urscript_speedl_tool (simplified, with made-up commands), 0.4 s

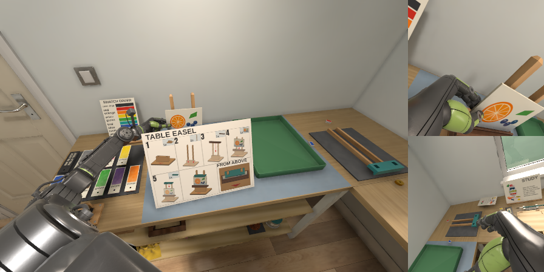R 441 165 96, -12 54 83, 99 5 11, 96, tips 15 -12 123, 21 106 124, 4 106 125, -13 107 122, -28 104 102. L -176 478 632, 92 28 27, 32 -16 -93, 0, tips 15 -40 123, 23 -54 125, 7 -54 126, -10 -43 56, -22 -42 51. Base. Head 29 41. Camera 628, 0 66 75, 100 0 0

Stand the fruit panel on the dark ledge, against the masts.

right: speedl(in_tool([0.000, 0.000, 0.000, 0.00, 0.00, 0.00]), a=5)
right: rq_move(0)
right: set_thumb([0.000, 0.000, 0.000])
right: set_index([0.000, 0.000, 0.000])
right: set_middle([0.000, 0.000, 0.000])
right: set_ring([0.000, 0.000, 0.000])
right: set_little([0.000, 0.000, 0.000])
left: speedl(in_tool([-0.005, -0.002, 0.002, -0.05, 0.04, -0.10]), a=5)
left: rq_move(255)
left: set_thumb([0.000, 0.000, 0.000])
left: set_index([0.000, 0.000, 0.000])
left: set_middle([-0.001, 0.003, -0.004])
left: set_ring([0.000, 0.000, 0.000])
left: set_little([0.000, 0.000, 0.000])
set_base([0.000, 0.000, 0.000])
set_head([0.00, 0.00])
